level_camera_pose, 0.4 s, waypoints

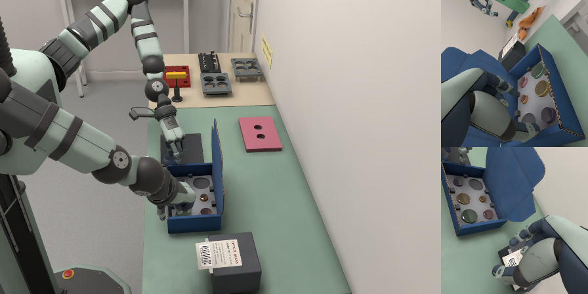R -84 691 652, -19 98 8, 77 10 63, 22, tips 13 15 104, 13 63 105, 6 37 63, -9 34 55. L -108 775 942, 15 97 -18, -43 23 87, 33, tips 12 -8 105, 12 -71 106, 5 -37 62, -8 -34 55. Base. Camera 878, 2 61 79, 100 -3 0
R479673413481598508577510563022t500500500i500500500m500500500r500500500 L473694486515597482457523587033t500500500i500500500m500500500r500500500 B500500500

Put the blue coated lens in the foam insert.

Ri500499500 L468697507541591488508509599033i500499500
